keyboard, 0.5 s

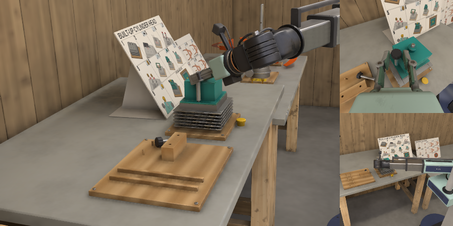R 68 298 1178, -58 42 70, 76 -3 65, 33. Base. Camera 446, -1 32 95, 100 4 0

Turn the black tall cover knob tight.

> a1 r2 w1 k6 q1 l6
